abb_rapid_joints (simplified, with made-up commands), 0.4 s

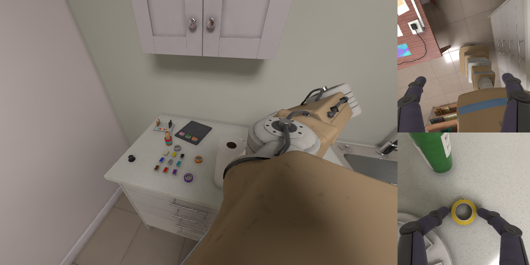R joints 84 117 -131 91 -42 -30 -93, -29 -759 22, -21 -49 -85, -92 40 0, 48, tips 0 -33 146, 0 31 146. L joints 158 13 -116 94 -83 64 -110, 304 166 456, 0 0 -100, 0 -100 0, 126, tips 0 75 146, 0 -74 147. Torso joints 639. Base. Head -61 38. Camera 55 -78 611, 38 -68 -62, -87 -49 0
T_ROB_R: MoveAbsJ [84.4,116.8,-130.7,91.2,-42.3,-30.3,-92.9], v10, fine, tool0;
T_ROB_R: g_MoveTo 47.7;
T_ROB_R: Set_thumb [0.0,-33.3,145.6];
T_ROB_R: Set_index [0.0,31.0,146.4];
T_ROB_L: MoveAbsJ [158.0,12.7,-116.1,94.3,-82.8,64.5,-110.4], v10, fine, tool0;
T_ROB_L: g_MoveTo 126.1;
T_ROB_L: Set_thumb [0.0,74.6,146.0];
T_ROB_L: Set_index [0.0,-74.0,146.6];
Set_torso [639.0];
Set_base [0.0,0.0,0.0];
Set_head [-60.6,38.3];

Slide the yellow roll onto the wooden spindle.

T_ROB_R: MoveAbsJ [85.2,115.8,-133.2,90.1,-40.7,-29.9,-92.6], v30, fine, tool0;
T_ROB_R: g_MoveTo 51.4;
T_ROB_R: Set_thumb [0.0,-34.3,145.6];
T_ROB_R: Set_index [0.0,34.0,146.4];
T_ROB_L: MoveAbsJ [158.0,12.8,-116.0,94.4,-82.8,64.5,-110.4], v10, fine, tool0;
Set_head [-60.5,38.3];
